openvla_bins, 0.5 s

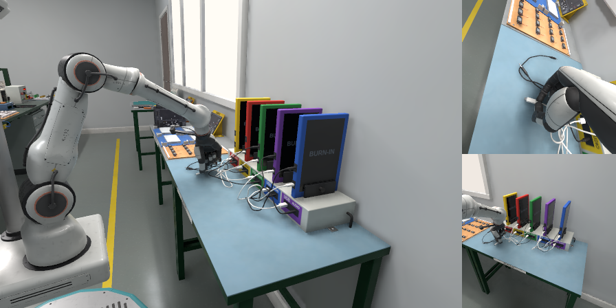R -119 90 1168, 4 99 13, 13 -14 98, 0, tips 24 55 155, 26 75 157, 9 62 98, -13 57 87, -30 57 78. Base. Camera 452, 2 -95 -30

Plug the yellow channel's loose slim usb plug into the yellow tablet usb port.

128 111 124 133 172 147 0 128 128 128 128 128 128 128 128 124 127 129 124 127 130 124 128 128 128
